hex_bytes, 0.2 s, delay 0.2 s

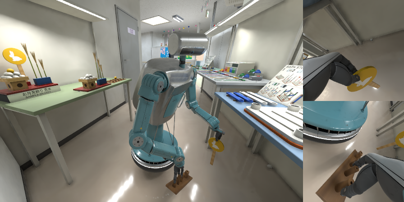R 168 773 510, -17 90 -41, 55 43 72, 78, tips 16 4 125, 22 98 127, 5 96 126. L 553 655 750, 0 100 -6, -82 -3 -57, 3, tips 16 -38 124, 20 -56 126, 4 -57 124. Base. Camera 1036, -1 37 93, 100 1 0

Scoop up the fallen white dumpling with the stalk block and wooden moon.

80080080080080080057A8008008008008008008008008008018067FC800800800FFF800800800800800800800800800800800800
